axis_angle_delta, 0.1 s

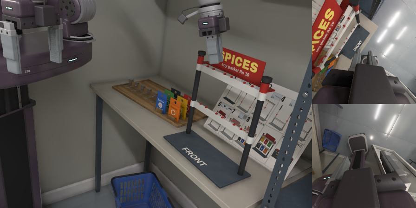R 296 -187 419, 1 1 -100, 0 -100 -1, 94. L 555 245 398, 31 -2 -95, -7 -100 0, 22. Base. Camera 767 -573 601, -40 82 -41, 88 47 10

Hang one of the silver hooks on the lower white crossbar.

right position: 0.3 0.1 -0.1; rotation: -0.19 0.98 -0.02 0.2
left position: 0.3 0.1 -0.2; rotation: -0.21 0.98 -0.06 0.2
